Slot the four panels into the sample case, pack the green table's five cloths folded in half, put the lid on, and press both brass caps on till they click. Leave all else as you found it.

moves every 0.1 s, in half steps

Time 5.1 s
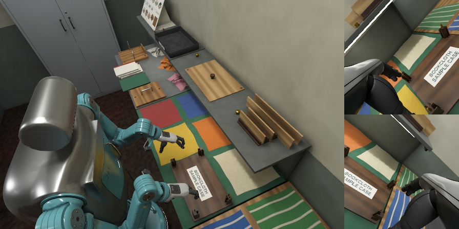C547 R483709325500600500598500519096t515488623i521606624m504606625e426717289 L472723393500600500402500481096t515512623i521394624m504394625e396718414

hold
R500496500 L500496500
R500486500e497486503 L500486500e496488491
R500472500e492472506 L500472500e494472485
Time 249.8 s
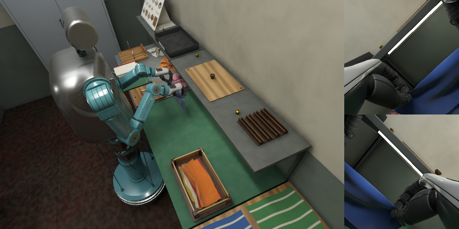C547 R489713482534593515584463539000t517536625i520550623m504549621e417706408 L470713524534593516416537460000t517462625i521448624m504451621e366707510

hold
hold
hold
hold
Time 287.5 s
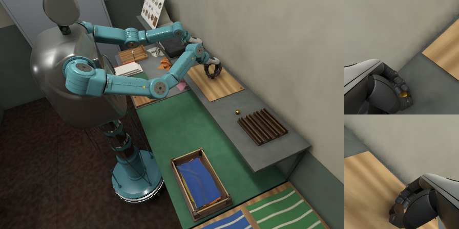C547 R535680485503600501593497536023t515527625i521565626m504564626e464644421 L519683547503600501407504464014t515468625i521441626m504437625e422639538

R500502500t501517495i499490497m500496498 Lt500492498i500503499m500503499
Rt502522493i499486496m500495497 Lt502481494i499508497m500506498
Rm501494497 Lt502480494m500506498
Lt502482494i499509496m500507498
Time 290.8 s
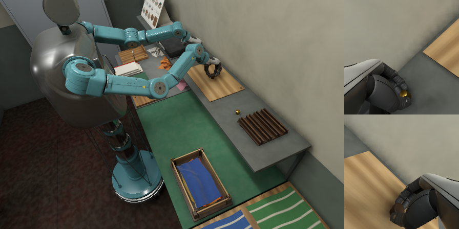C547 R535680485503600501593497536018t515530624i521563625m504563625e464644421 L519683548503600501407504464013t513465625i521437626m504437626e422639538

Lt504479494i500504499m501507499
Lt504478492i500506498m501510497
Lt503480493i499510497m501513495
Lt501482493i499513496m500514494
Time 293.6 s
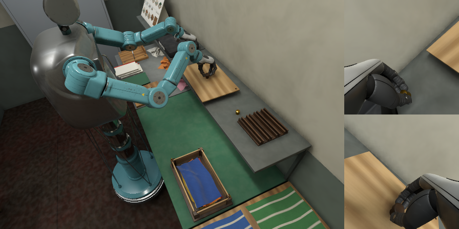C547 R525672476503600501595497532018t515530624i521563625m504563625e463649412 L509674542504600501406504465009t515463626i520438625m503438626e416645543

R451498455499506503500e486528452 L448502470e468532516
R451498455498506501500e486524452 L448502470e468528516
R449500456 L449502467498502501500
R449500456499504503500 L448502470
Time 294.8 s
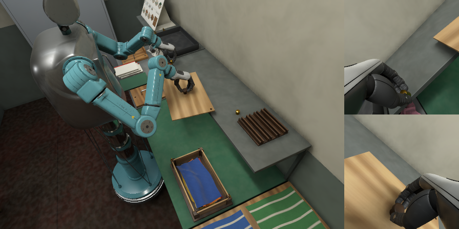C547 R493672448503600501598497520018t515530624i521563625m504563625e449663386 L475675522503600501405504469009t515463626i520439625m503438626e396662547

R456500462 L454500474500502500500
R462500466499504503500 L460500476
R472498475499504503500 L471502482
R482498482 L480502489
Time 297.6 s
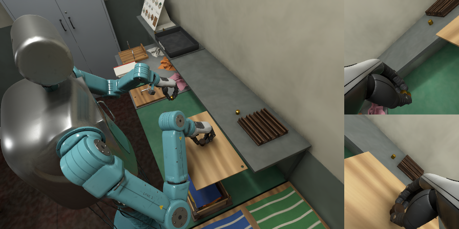C547 R509672367502600501594498535018t515530624i521563625m504563625e478665299 L478675438503600502412504453009t515463626i520439625m503438626e398666455

B498489503
hold
hold
hold
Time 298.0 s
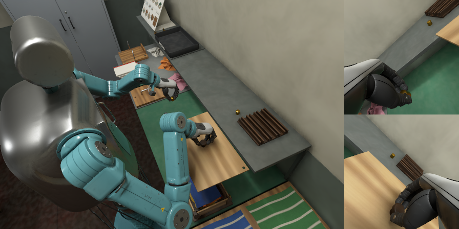C547 R509672367502600501594498535018t515530624i521563625m504563625e480665297 L478675438503600502412504453009t515463626i520439625m503438626e398666452

hold
hold
R496510500 L498508494500502500500
R491524499 L494520492
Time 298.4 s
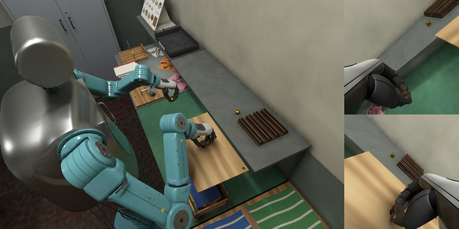C547 R509674366502600501594498535018t515530624i521563625m504563625e479666296 L478676437503600502412504453009t515463626i520439625m503438626e398666452

R486540497 L489532485500504500500
R483552496 L489538479500506500500
R483560496 L487544475500508500500
R483564496501500497500 L487548475500508500500
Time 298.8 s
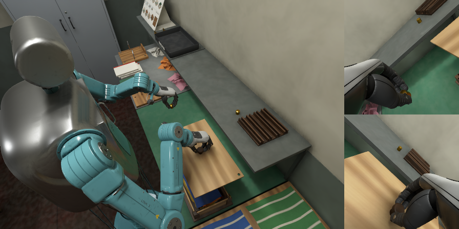C547 R506686365502600501594498535018t515530624i521563625m504563625e473668291 L475685432503600502410504458009t515463626i520439625m503438626e393669451

R486566497 L487550475500508500500
R488566498 L489550474500508500500
R493566499 L490550472500508500500
R496568500 L490550472500508500500
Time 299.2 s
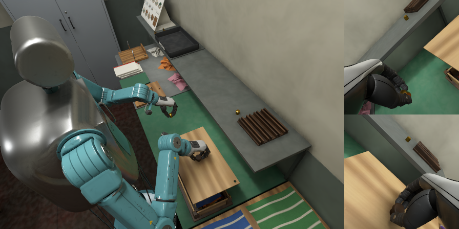C547 R504701365503600501594497535018t515530624i521563625m504563625e466671286 L473696427503600502407503463009t515463626i520439625m503438626e387672448

R496568500e482504488 L492548471500506500500
R496568500e485502489 L493548473499506498500
R499566498 L495548472499506498500
R497566499 L495550472500506500500
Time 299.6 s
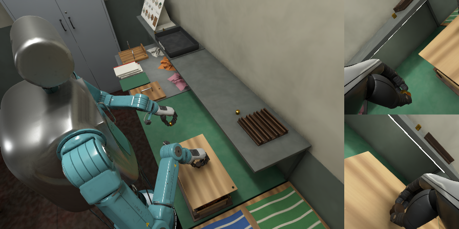C547 R503715365503600501594497535018t515530624i521563625m504563625e462671284 L471706421503600501406504467009t515463626i520439625m503438626e383674445

R497568499 L494550470500506500500
R497566499 L494548470500506500500
R499560498 L494544474500506500500
R497552499 L495538478500506500500e494504496
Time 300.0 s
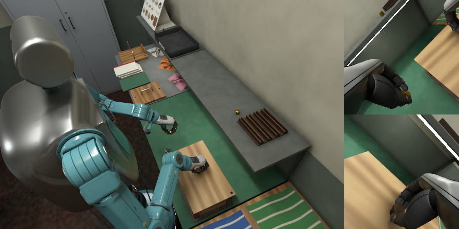C547 R503730365503600501594497535018t515530624i521563625m504563625e458673285 L470716415503600501404504471009t515463626i520439625m503438626e380676441

R498538501 L496528484
R500524500 L498520490500502500500
R500512500 L498510494
hold
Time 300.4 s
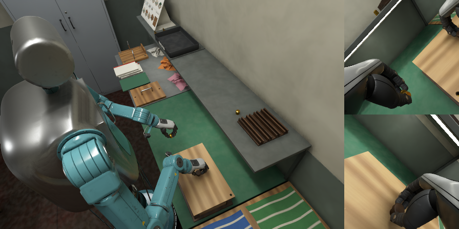C547 R503735365503600501594497535018t515530624i521563625m504563625e457674286 L470720413503600502404503473009t515463626i520439625m503438626e380677440

R500498500
L500500500
hold
Rt504527490
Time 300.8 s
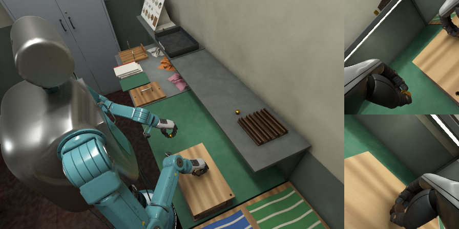C547 R503735365503600501594497535018t515530624i521563625m504563625e456674286 L470720413503600501404503473009t515463626i520439625m503438626e380677440

hold
R501498502
hold
hold
hold
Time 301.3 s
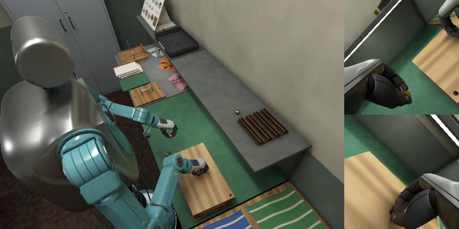C547 R503734365503600501594497535018t515530624i521563625m504563625e457674286 L470720413503600501404503473009t515463626i520439625m503438626e380677440

R499500503499500503500
R499502503499498503500
R499504503
R500504500
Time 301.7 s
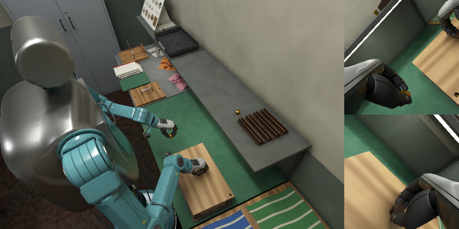C547 R503735366502600501593498536018t515530624i521563625m504563625e457675287 L470720413503600501404503473009t515463626i520439625m503438626e380677440

R500506500
R500508500
R500508500
R500508500
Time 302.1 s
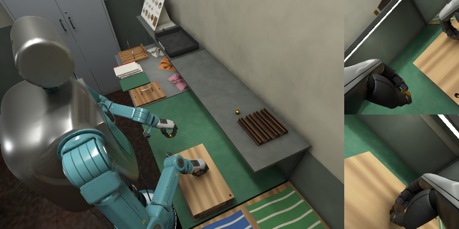C547 R503737366502600501593498536018t515530624i521563625m504563625e457675287 L470720413503600501404503473009t515463626i520439625m503438626e380677440

R499510498
R497512499
R498510501
R500510500
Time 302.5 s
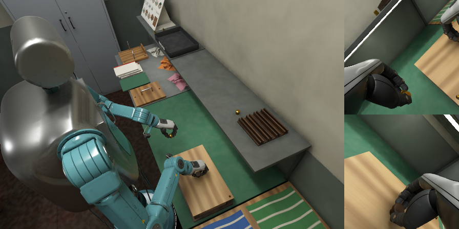C547 R502740365502600501593498536018t515530624i521563625m504563625e456675288 L470720413503600501404503473009t515463626i520439625m503438626e380677440

R502508499e507498501
R500506500
R500504500
hold
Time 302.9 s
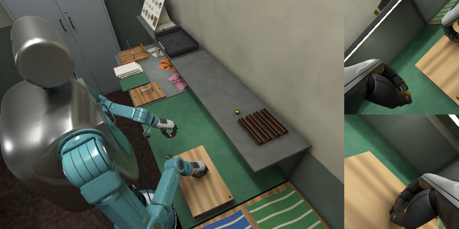C547 R503741365502600501593498536018t515530624i521563625m504563625e457675288 L470720413503600501404503473009t515463626i520439625m503438626e380677440

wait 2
R500500500t501514496i500491497m500495498
Rt501500500i500499500m500499500
Rt500499500i500501500m500501500
Rt500499500i500502500m500502500
Rt500499500i500502500m500503500
Rt500498500i500503500m500503500
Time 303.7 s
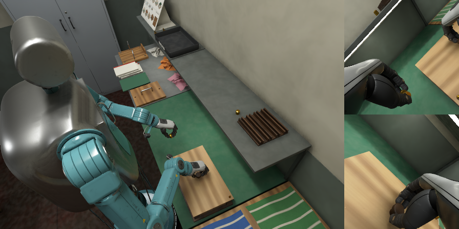C547 R503741365502600501593498536024t515527625i521566625m503566625e457675288 L470720413503600501404503473009t515463626i520439625m503438626e380677440

R500498500t500491500i500508500m500508500
R500494500
R500488500t500494500
R499480498
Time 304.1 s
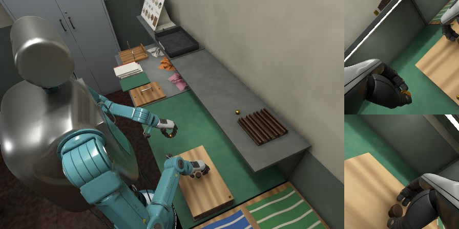C547 R503739365502600501593498536039t515519625i521573625m503573625e457675288 L470720413503600501404503473009t515463626i520439625m503438626e380677440

R500472500m501501500
R500466500
R502462504502500499500 L500502496
R504456505501498497500 L501504491498502501500
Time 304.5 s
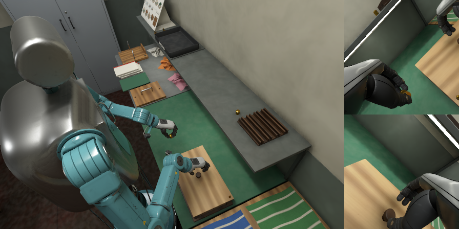C547 R503732366503600502593497536040t515519625i521573625m504574625e458674286 L470720412503600501404503473009t515463626i520439625m503438626e380677440

R506442508502496495500 L499506487499502503500
R509426511502496495500 L500508485
R511414515502496495500e528488499 L499510481501500502500
R511408517501494493500 L498512479499502503500
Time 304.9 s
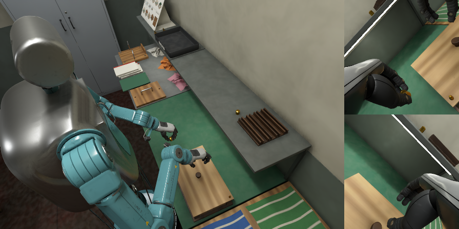C547 R505715368507600503592492539040t515519625i521573625m504574625e461672285 L469722409501600501404502474009t515463626i520439625m503438626e381677438

R512408519501494493500 L499512481499502503500
R512408523502494495500 L500510478499502503500
R512408530503496497500 L500510478500502504500
R515408531501496497500 L498512479
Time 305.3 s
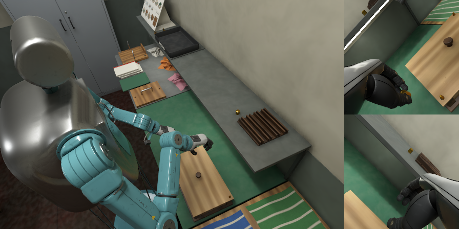C547 R508695374511599505590488542040t515519625i521573625m504574625e468671290 L469725404499600501403499475009t515463626i520439625m503438626e382678435

R516408532501494497500e547488550 L499512481501502502500
R517410534e548484553 L499512481499502503500
R523416538500496500500e548480562 L500510478
R531424543500494500500 L500510478499500503500
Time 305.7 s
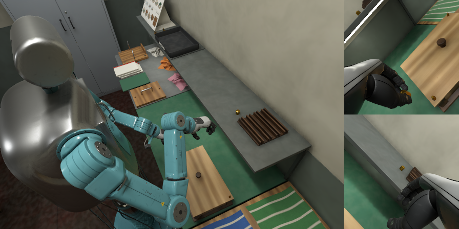C547 R512677382511599506588487545040t515519625i521573625m504574625e478668302 L469727400497600500403497476009t515463626i520439625m503438626e383679432

R549446551500494500500 L499514481500502504500
R566470559499496503500 L499514481
R574486562497496503500 L500512480501502502500
R576494562499496503500 L499514481
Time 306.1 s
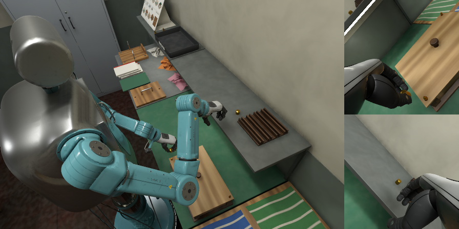C547 R526670394509599505587490549040t515519625i521573625m504574625e486661316 L469730396495600501403495477009t515463626i520439625m503438626e384679429

R576496562499496503500 L499516483499500503500
R577498561499498503500 L499516483499500503500
R577504561499498503500 L499518487
R578512556499498503500 L498520490
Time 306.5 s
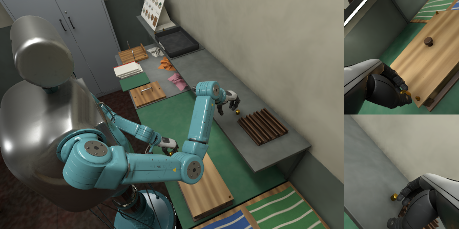C547 R542671407506600503586494551040t515519625i521573625m504574625e491653329 L468734393494600500403494477009t515463626i520439625m503438626e385680426

R570522549499498503500 L501518491
R559530538499500503500 L501516491
R545528525 L500512494
R530522515500500500500 L498508496
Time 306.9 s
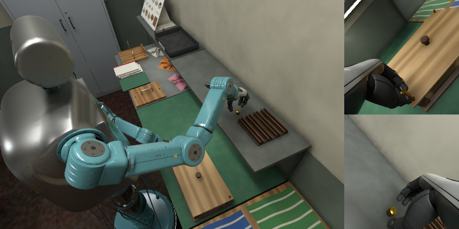C547 R553676414503600502586497551040t515519625i521573625m504574625e493644340 L468737391494600500403494478009t515463626i520439625m503438626e385680425

R516512508
hold
R502502499 L500500500
hold
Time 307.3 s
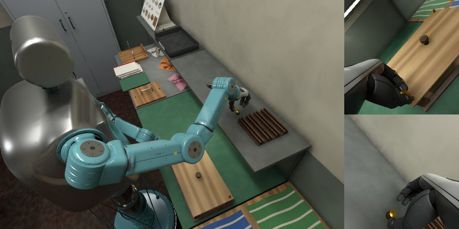C547 R555677415503600502586496551040t515519625i521573625m504574625e493643341 L468737391494600500403494478009t515463626i520439625m503438626e385680424

hold
hold
hold
L501500502
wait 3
R499502498t500502500 L498504501
R500506496t500508499i499496500m500498500 L497508499
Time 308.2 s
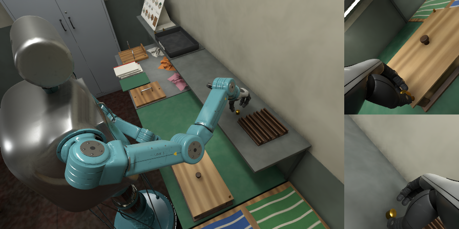C547 R555677415503600502586496551039t515519625i521573625m504574625e493643341 L468738391494600500403494478009t515463626i520439625m503438626e385680424

R501510497t500503500i500498500 L497510499
R500512500t500505499i500497500 L500508500
R498512501t501512497i500492498m500495499 L500508500
R500512500t500501500i500498500m500499500 L500508500
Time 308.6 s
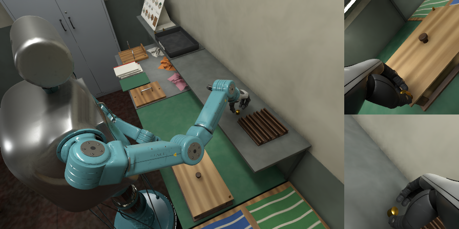C547 R555679414503600502586496551029t516527624i521569625m504571625e493644341 L468740391494600500403494478009t515463626i520439625m503438626e385680424

R500514500t500497501i500501500m500499500 L500510500
R500514500i500504501 L500510500
R500512500 L500508500
R500510500 L500508500
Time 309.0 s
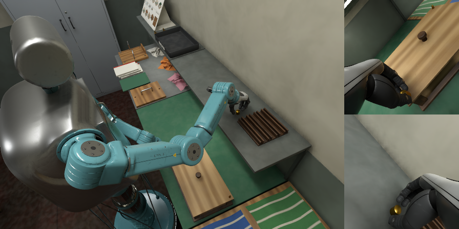C547 R555682414503600502586496551031t515524624i521570625m504570625e493645341 L468742391494600500403494478009t515463626i520439625m503438626e385680424

R500508500 L500508500
R500506500 L500508500
hold
L500504500
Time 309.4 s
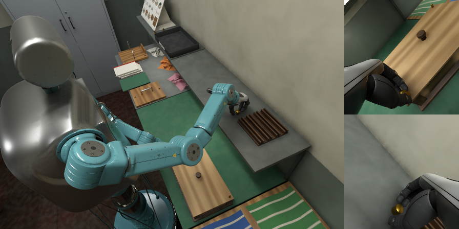C547 R555683414503600502586496551031t515524624i521570625m504570625e492645341 L468743391494600500403494478009t515463626i520439625m503438626e385680423

hold
hold
Rt501509500i500493500m500493500
Rt501513500m500492501
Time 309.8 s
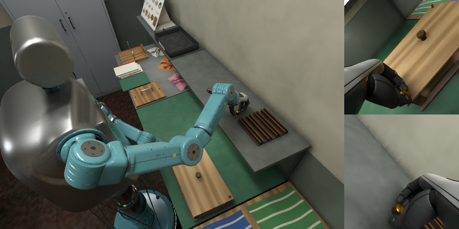C547 R555683414503600502586496551025t516527625i521567625m504567625e492645341 L468743391494600500403494478009t515463626i520439625m503438626e385680423

Rt501513499i500493500m500492500
Rt501513499i500495500
Rt501511498i500497500m500497499
Rt501517496i500495500m499495499
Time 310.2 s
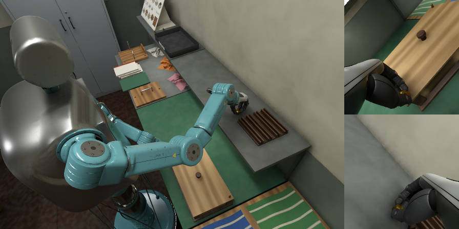C547 R555683414503600502586496551011t517537625i521563626m504563626e492645341 L468743391494600500403494478009t515463626i520439625m503438626e385680423

Rt501521494i500493499m499493499
Rt501522492i499490498m500490498
Rt500520492i499489496m501488496
Rt498516493m502486494
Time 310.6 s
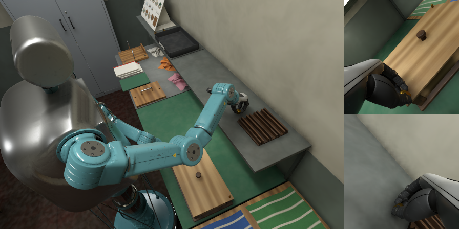C547 R555683414503600502586496551007t518542624i522563626m503564627e492645341 L468743391494600500403494478009t515463626i520439625m503438626e385680423

Rt496514494i499490497
hold
hold
R500496500
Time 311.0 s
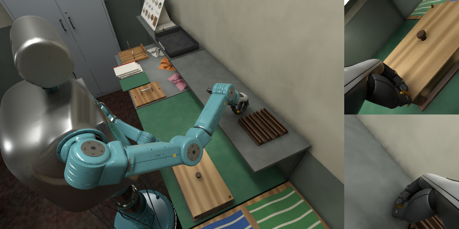C547 R555683414503600502586496551008t516539625i521561626m503563627e492645341 L468743391494600500403494478009t515463626i520439625m503438626e385680423

R500494500 L498506501
R501490502 L498508501
R501486502 L498508501
R500482500 L498510501
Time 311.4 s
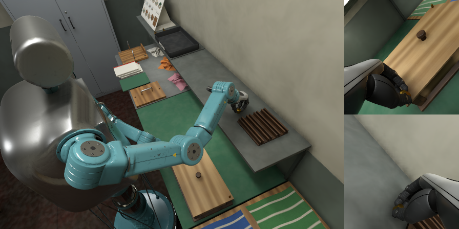C547 R555681414503600502586496551008t515539625i521561626m503563627e493645341 L468743391494600500403495478009t515463626i520439625m503439626e385680423

R502480499
R502480499 L498510501
R501478502 L498510501
R500480500
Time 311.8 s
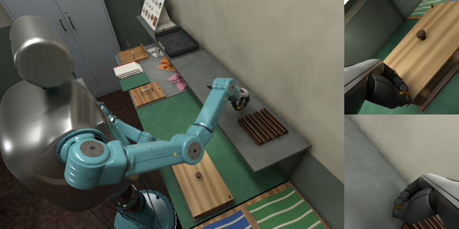C547 R555676414503600502586496551008t515539625i521561626m503563627e493643341 L468744391494600500403495478009t515463626i520440625m503439625e385680423

R500486500
R502492499
hold
R501500502
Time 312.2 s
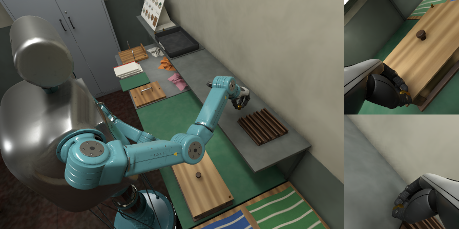C547 R555675414503600502586496551008t515539625i521561626m503563627e494643341 L468744391494600500403495478008t515463626i520440624m503439625e385680423

hold
R497500499
R487500490
R474498479e501522467
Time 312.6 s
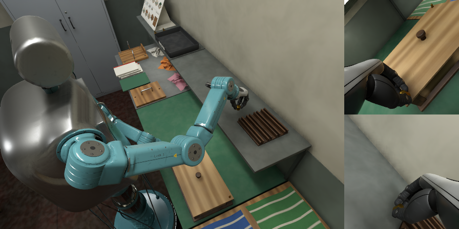C547 R553674413503600502586496551008t515539625i521561626m503563627e494644340 L468744391494600500403495478008t515463626i520440624m503439625e385680423

R456496467 L498508501
R442496459 L498508501501500502500
R432496452
R428494448500502500500
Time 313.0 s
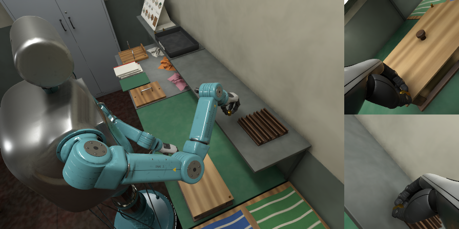C547 R540673404504600502586495551008t515539625i521561626m503563627e492652329 L468744391494600500403494478008t515463626i520440624m503439625e385680423

R426494447
R427494446
R427498446
R430502442501502502500
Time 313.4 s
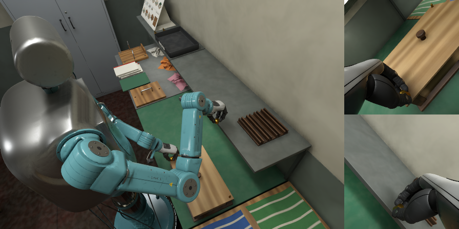C547 R524672392505600503586494550008t515539625i521561626m503563627e487660318 L468744391494600500403494478008t515463626i520440624m503439625e385680423

R443516435
R458532431
R475548430498502501500e472516417
R489558433
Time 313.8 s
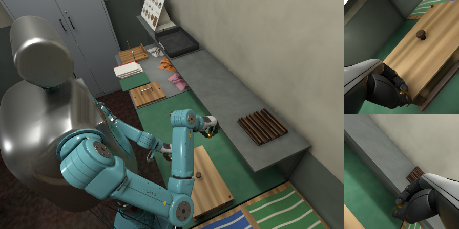C547 R516680378505600503587494549008t515539625i521561626m503563627e481665302 L468744391494600500403494478008t515463626i520440624m503439625e385680423

R498564434
R503566436
R509566438500502500500
R513568438
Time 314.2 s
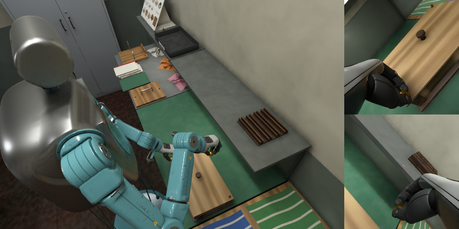C547 R517694364505600503587494548008t515539625i521561626m503563627e473666285 L468744391494600500403494478008t515463626i520440624m503439625e385680423

R519568442 L498506501
R525568446497500499500 L498504501e503500507
R534570451 L498502501
R537570454 L498500501
